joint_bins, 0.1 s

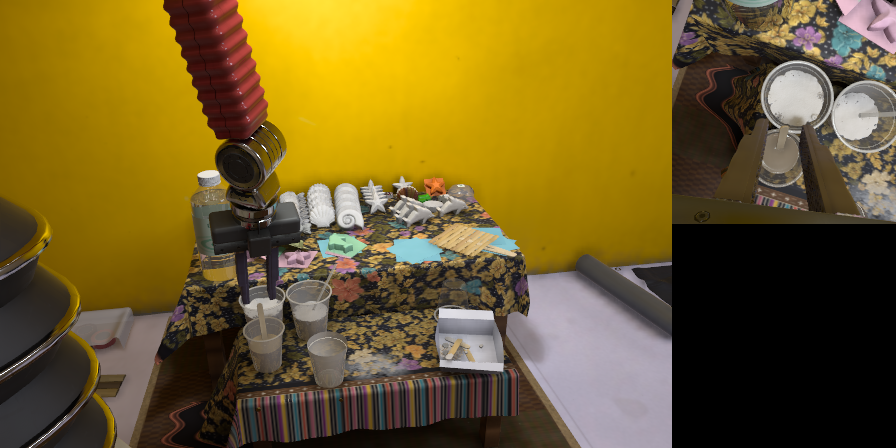R joints 8 95 71 -115 -16 54, 579 -8 301, 14 24 -96, 82 -58 -2, 32. Camera 38 -631 803, 70 58 -43, 62 -78 -4

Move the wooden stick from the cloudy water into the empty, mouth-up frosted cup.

127 131 124 125 128 132 64
